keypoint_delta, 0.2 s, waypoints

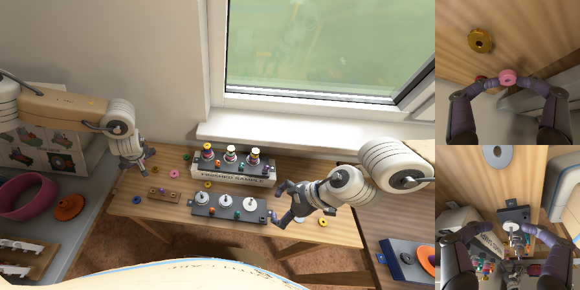R 170 528 178, -38 91 16, -39 0 -92, 46, tips 0 -32 130, 0 31 130. L -297 568 361, -25 91 33, -80 0 -60, 25, tips 0 22 130, 0 -20 130. Base. Camera 585, 0 79 61, 100 0 0

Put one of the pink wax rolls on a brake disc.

R576525483503499505499499497t500500500i500500501 L526474476531499529514499497t500481488i500528482 B500500500
